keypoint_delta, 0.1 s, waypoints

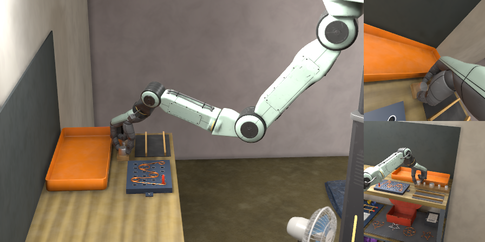R -209 872 1928, -3 100 2, -79 -4 61, 15, tips 19 32 149, 20 80 151, 8 52 90, -13 48 80. Base. Camera 915, 0 37 93, 100 0 0

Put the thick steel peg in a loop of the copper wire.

R500500500488500509512501491t501512497i502487497m500500496r500500496 B500500500
